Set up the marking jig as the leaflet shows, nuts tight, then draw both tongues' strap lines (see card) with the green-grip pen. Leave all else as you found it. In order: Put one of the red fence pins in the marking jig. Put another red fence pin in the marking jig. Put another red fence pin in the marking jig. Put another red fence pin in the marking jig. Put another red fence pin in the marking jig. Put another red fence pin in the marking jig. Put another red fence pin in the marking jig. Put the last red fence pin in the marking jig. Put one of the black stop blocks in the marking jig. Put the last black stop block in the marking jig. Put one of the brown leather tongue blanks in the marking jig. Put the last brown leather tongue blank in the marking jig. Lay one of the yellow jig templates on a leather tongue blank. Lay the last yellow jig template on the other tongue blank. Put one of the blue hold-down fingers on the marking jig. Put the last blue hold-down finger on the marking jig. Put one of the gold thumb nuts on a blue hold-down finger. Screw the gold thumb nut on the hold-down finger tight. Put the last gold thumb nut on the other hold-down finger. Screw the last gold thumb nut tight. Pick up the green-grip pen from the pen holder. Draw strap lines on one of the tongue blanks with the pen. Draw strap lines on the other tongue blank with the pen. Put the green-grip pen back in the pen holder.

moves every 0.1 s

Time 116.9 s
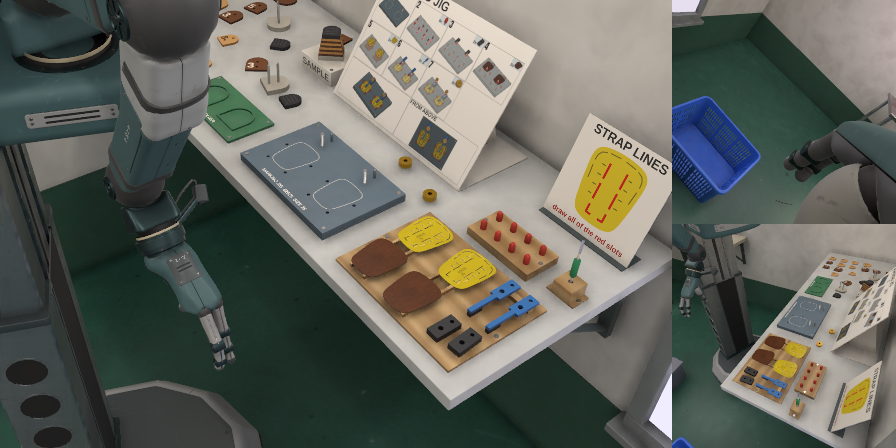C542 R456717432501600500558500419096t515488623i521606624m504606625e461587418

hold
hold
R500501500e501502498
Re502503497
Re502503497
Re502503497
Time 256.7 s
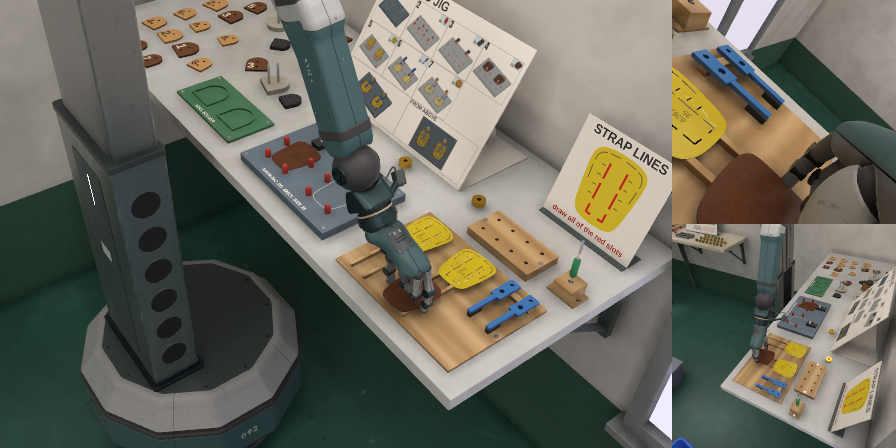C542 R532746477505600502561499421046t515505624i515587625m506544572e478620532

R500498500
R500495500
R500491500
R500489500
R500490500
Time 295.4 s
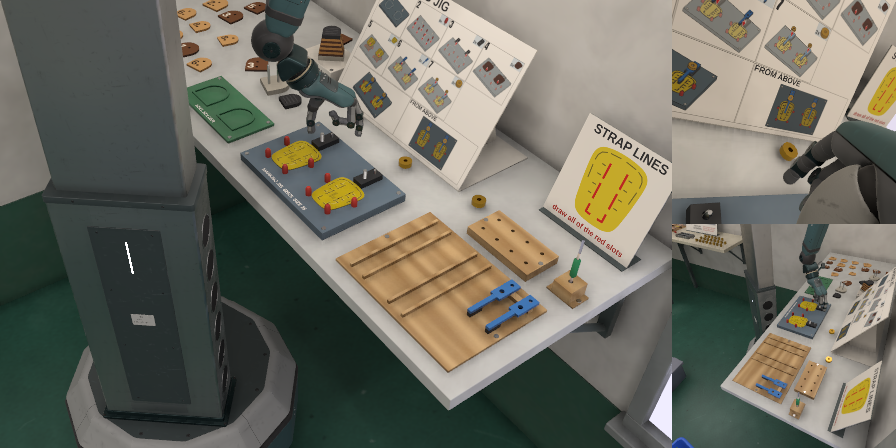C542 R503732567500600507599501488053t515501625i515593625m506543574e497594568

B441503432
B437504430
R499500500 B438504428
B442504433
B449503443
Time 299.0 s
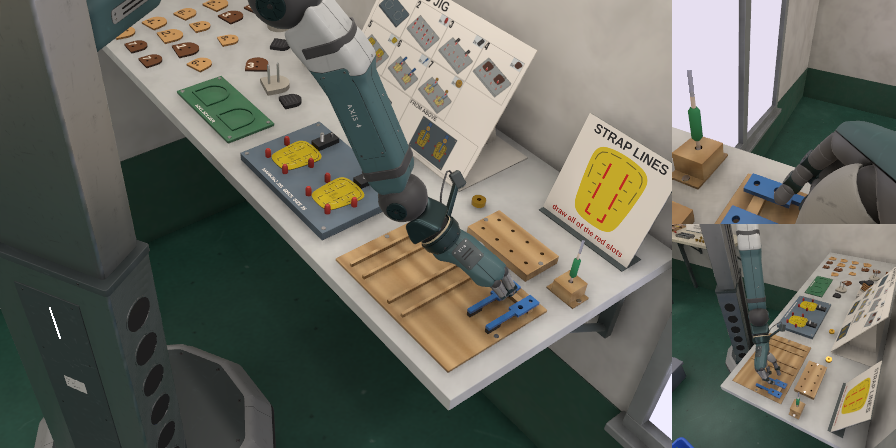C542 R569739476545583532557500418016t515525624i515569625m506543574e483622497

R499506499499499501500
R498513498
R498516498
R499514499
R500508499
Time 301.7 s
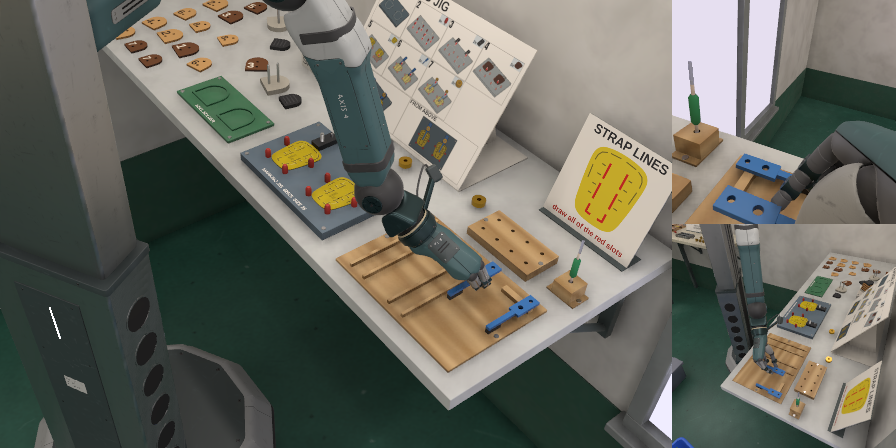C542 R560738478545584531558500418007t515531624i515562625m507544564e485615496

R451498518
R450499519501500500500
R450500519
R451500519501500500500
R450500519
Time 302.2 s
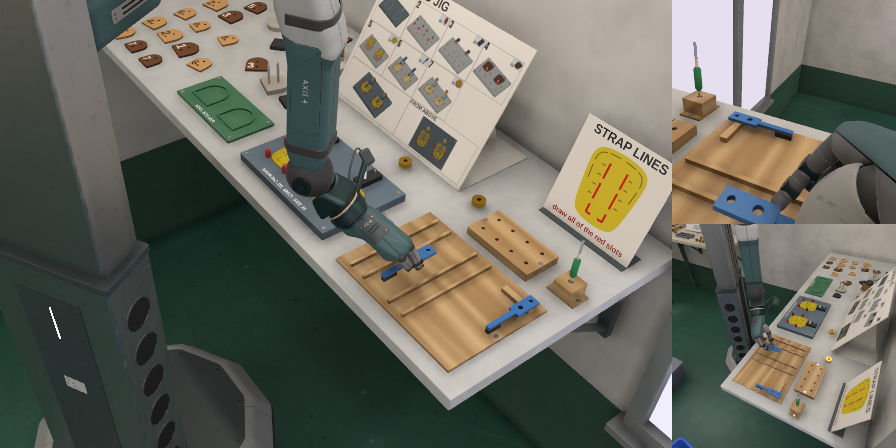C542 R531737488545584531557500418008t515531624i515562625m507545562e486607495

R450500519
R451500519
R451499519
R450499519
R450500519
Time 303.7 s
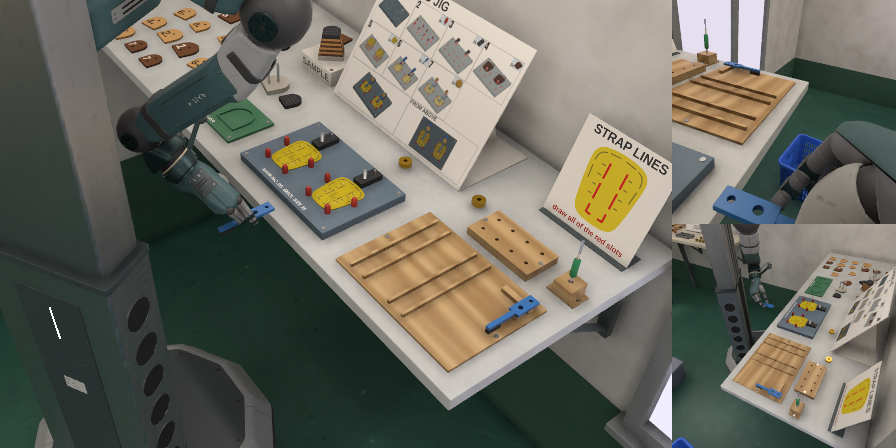C542 R463735512544584531558500418008t515531624i515562625m507545562e480630497

R500500500
hold
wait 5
B503500500
B511500500
B523500500
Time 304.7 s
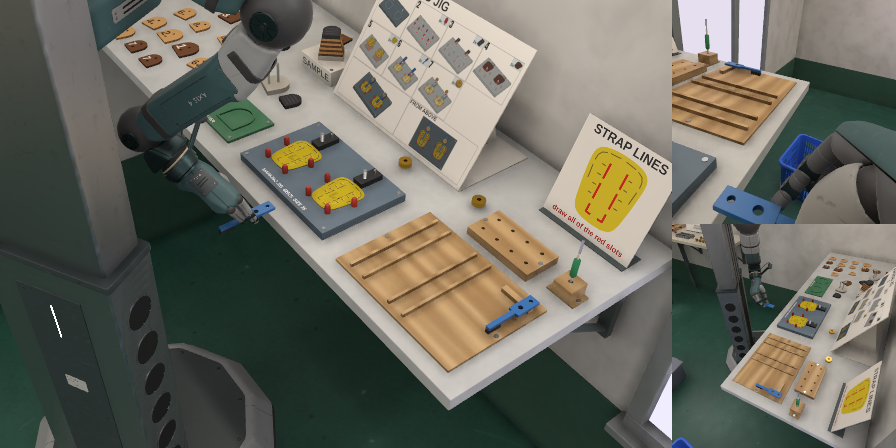C542 R464735514544584531558500418008t515531624i515562625m507545562e481630499

B535500499
B546500499
B554500499
R500500500 B560500499
B564500499
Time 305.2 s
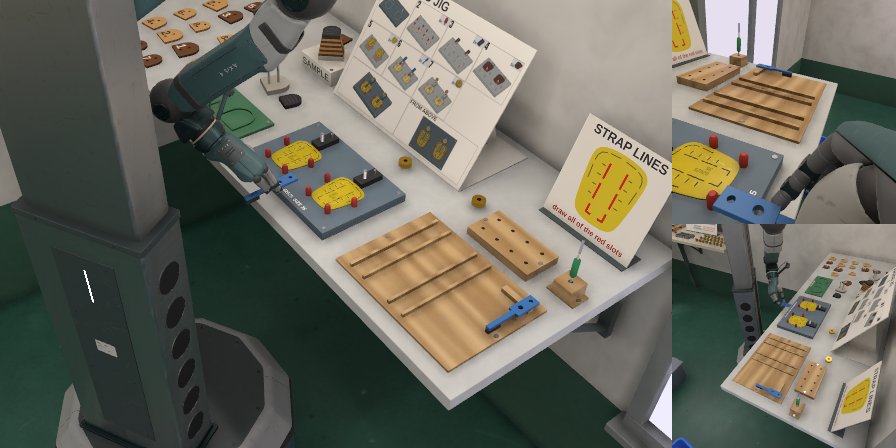C542 R473735533544584531558500418008t515531624i515562625m507545562e492630521

B566500500
B565500500
B562500499
B555500499
B547500499
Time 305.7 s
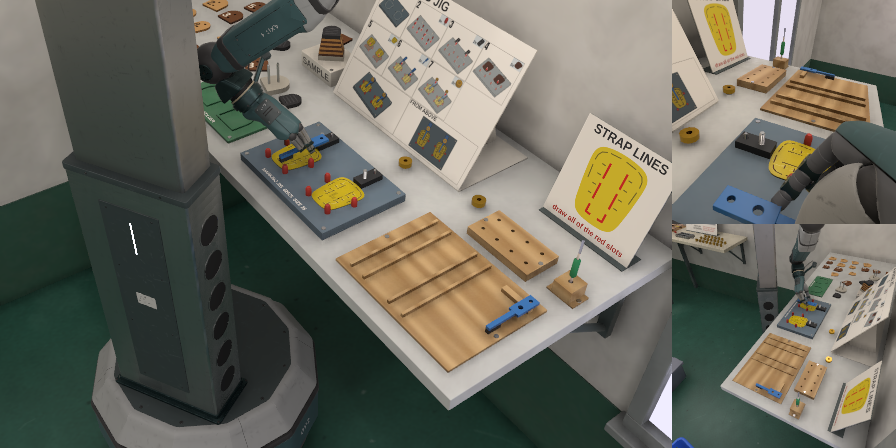C542 R488735564544584531557500418008t515531624i515562625m507545562e505630551

B537500500
B526500500
B513500500
hold
hold
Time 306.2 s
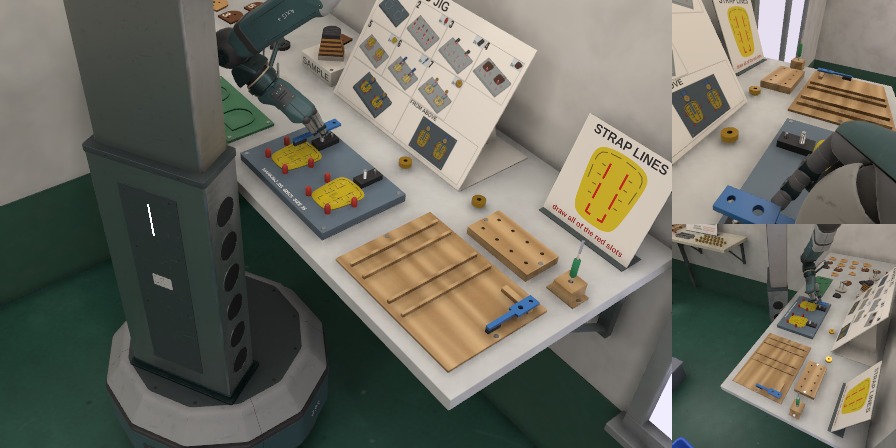C542 R494735577544584530557499418008t515531624i515562625m507545562e510630562

hold
hold
hold
hold
hold
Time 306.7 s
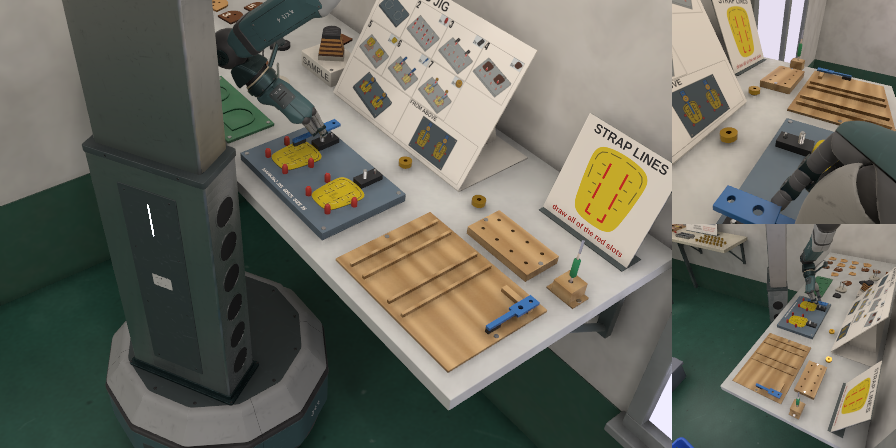C542 R494735577544584531557500418008t515531624i515562625m507545562e510630562

R498503499499500500500
R497507499
R498508499499500500500
R499507500
hold
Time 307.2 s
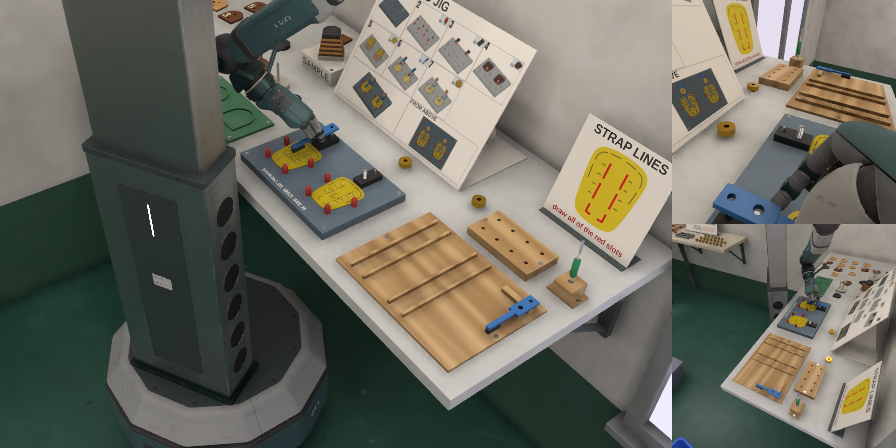C542 R493738577544585530557498418008t515531624i515562625m507545562e509633562

hold
hold
R500503499
R500506500
R500507500
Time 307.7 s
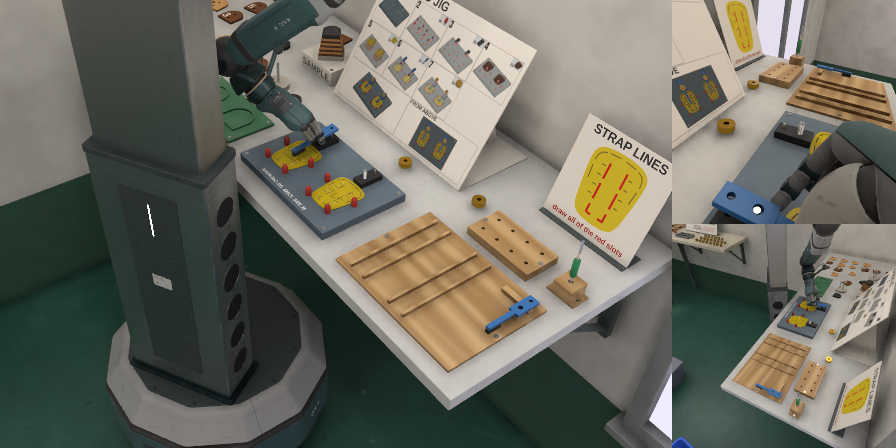C542 R493740577544585530557498418008t515530624i515562625m507545562e508634562

R500507500
hold
hold
hold
hold
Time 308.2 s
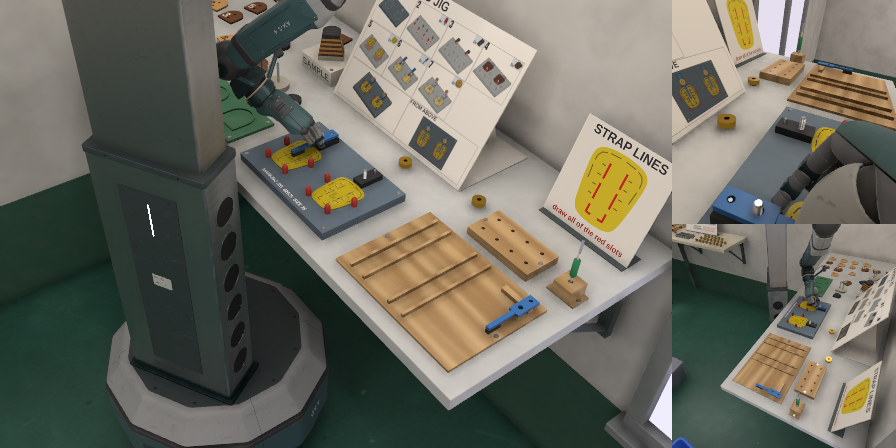C542 R493741577544585530557499418008t515530624i515562625m507545562e508635562

Rt500508498i501491498
Rt500501500i500499500
Rt500498500i500502500
Rt500496500i500504500
Rt500496500i500504500
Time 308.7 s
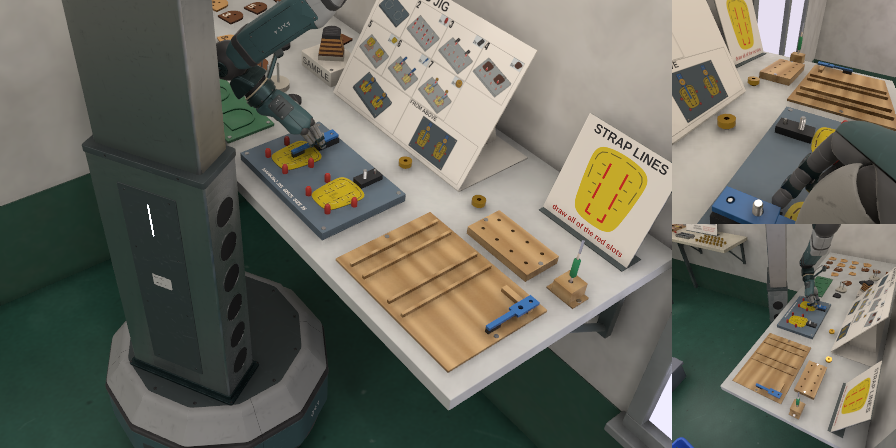C542 R493741577544585530557499418012t515528624i515564626m507545562e508635562

Ri500503500
Ri500502500m500499503
Ri500502500m500499506
Rm500500507
hold
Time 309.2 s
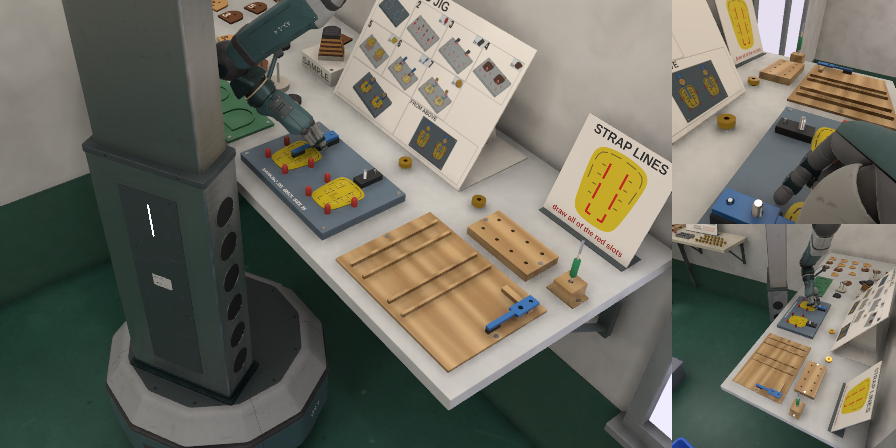C542 R493741577544585530557499418016t515525624i515569626m507544568e508635562

R500496500m500500502
R500487500m500500502
R500480500m500500502
R500478500m500500502
R500483500m500500502
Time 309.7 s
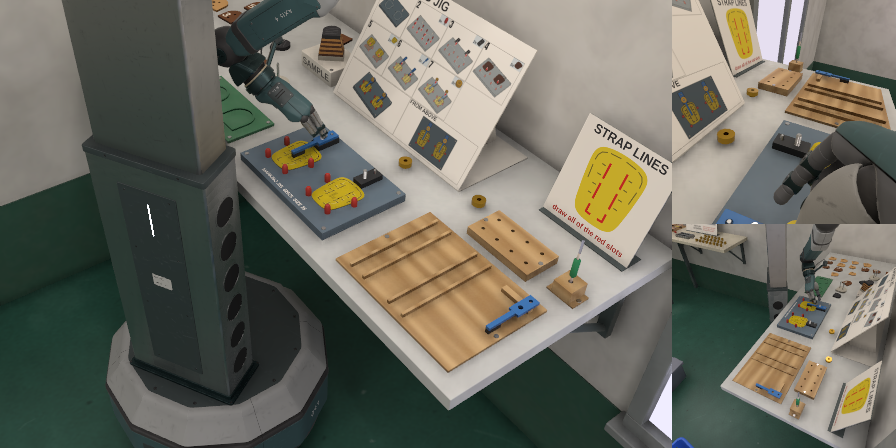C542 R493733577544585529557499418016t515525624i515569626m507544571e510630561

R500492500m500500502
R500498501
Rm500500502
hold
hold
R500500500
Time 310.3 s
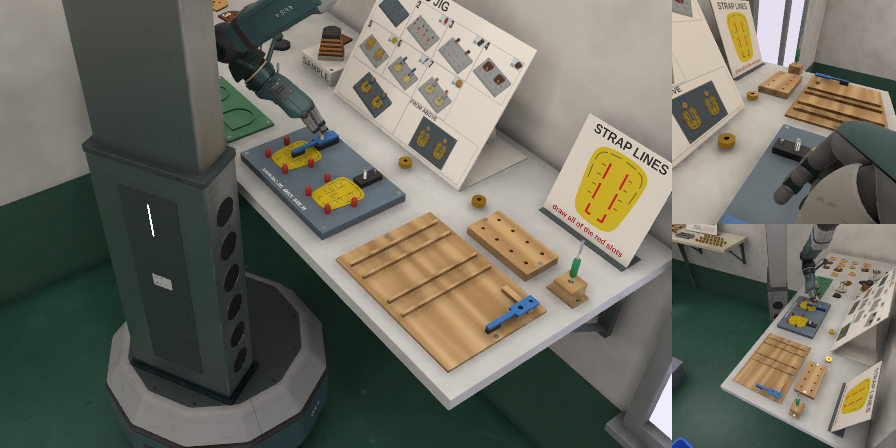C542 R493732577544585530557499418016t515525624i515569626m507544574e511628561

B495500502
B485500506
B473500510
B462500515
B452499519
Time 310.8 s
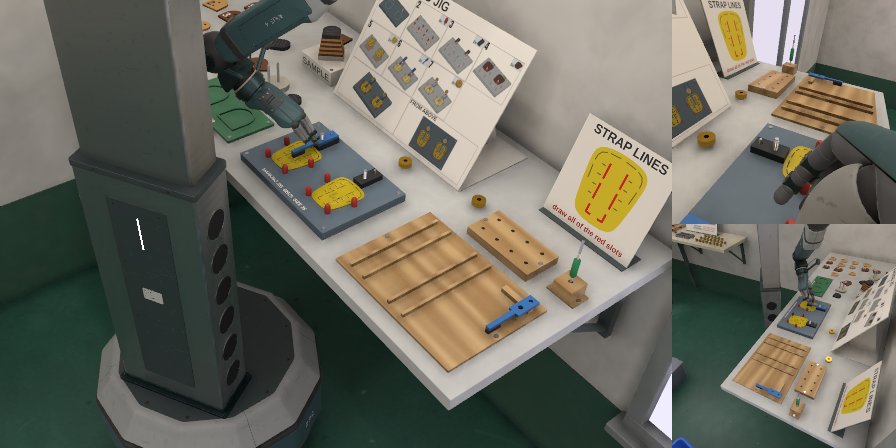C542 R487732567543585531560498420016t515525624i515569626m507544574e507628554

B445499522
B439499523
B435498525
B433498527
B433498525
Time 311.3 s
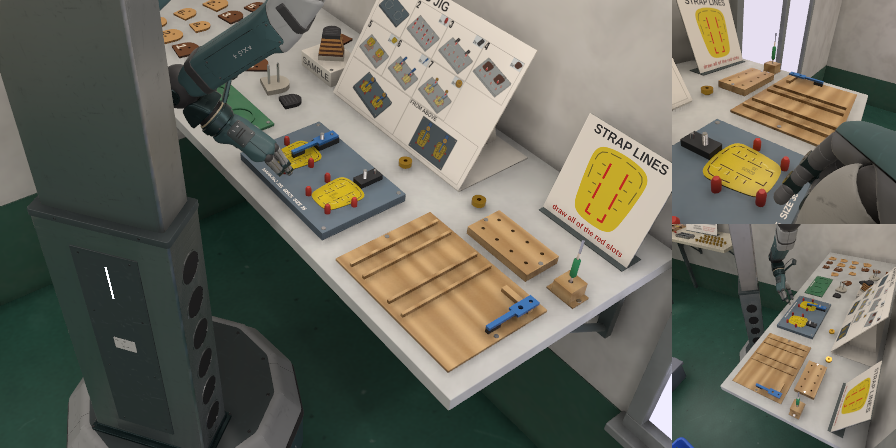C542 R475732541540585535567498426016t515525624i515569626m507544574e496628531

B436499523
B441499522
B448499520
B456499517
B466499512
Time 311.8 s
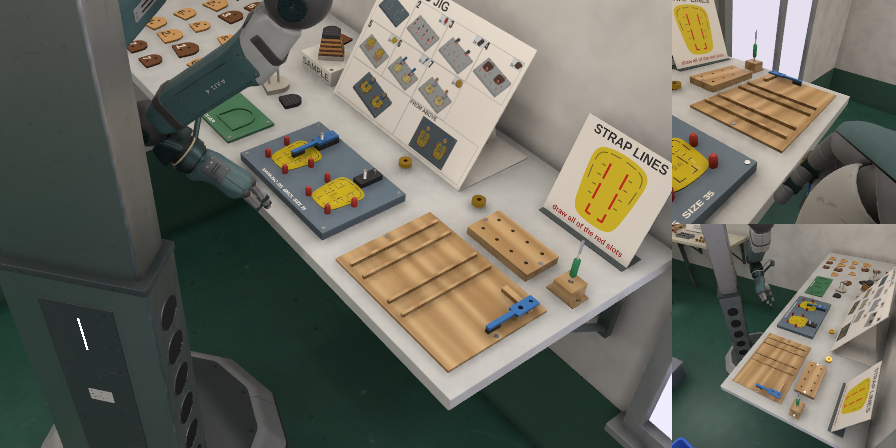C542 R467732519538585538573499431016t515525624i515569626m507544574e488628508

B478500508
B490500503
hold
hold
hold
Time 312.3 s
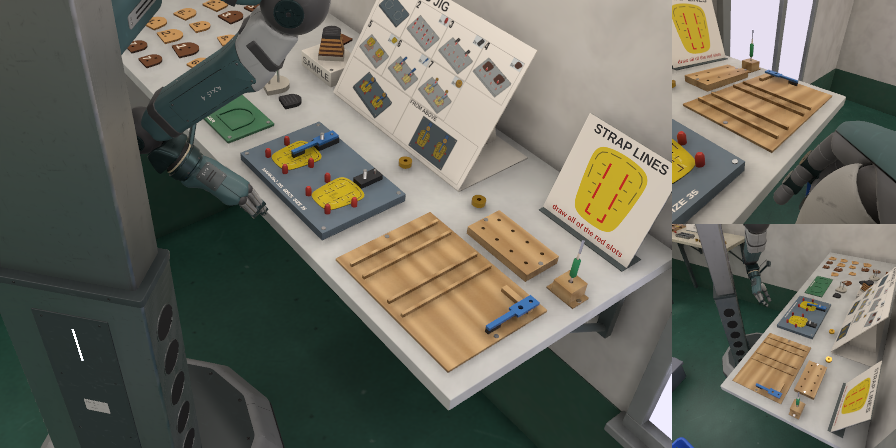C542 R466732516537585538573498432016t515525624i515569626m507544574e486628504

hold
R510500495500502500500
R522500491501503500500
R534501486501505500500
R542501481501505500500
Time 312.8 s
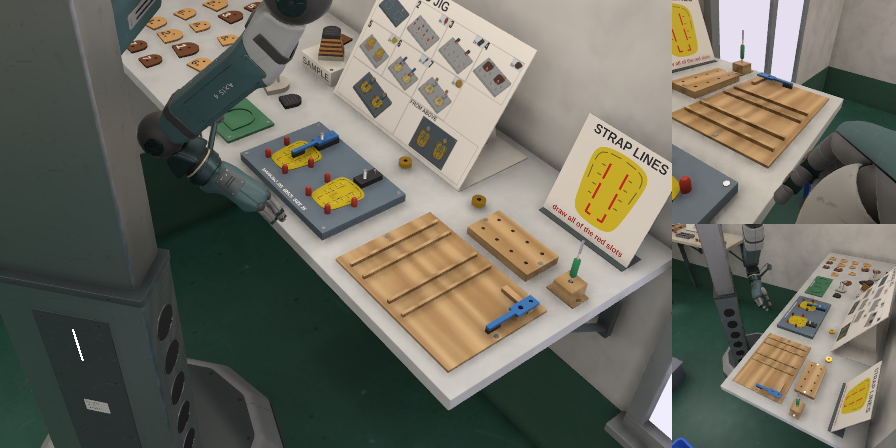C542 R476732511539584537570499428016t515525624i515569626m507544574e488623501

R547500478501505500500
R549500477501505500500
R549500477500504500500
R549500477500503500500
R549500477500503500500
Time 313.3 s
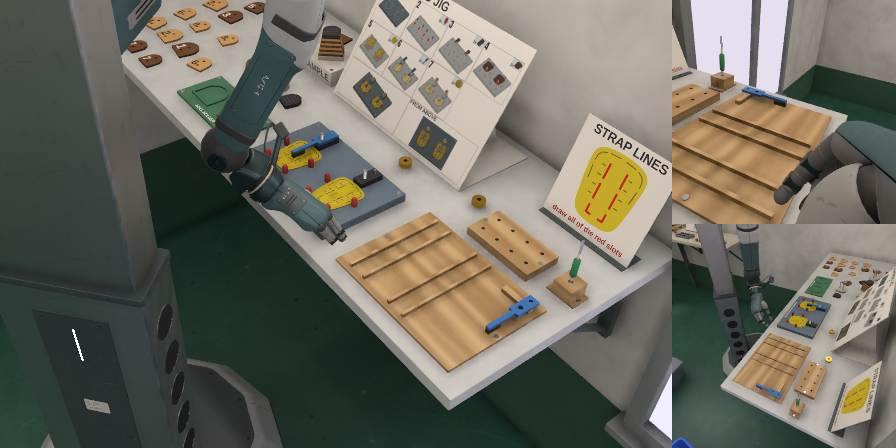C542 R500733501542584535564500423016t515525624i515569626m507544574e490609495

R549500477500503500500
R549500477500503500500
R549500476
R549500476500502500500
R549500476500502500500
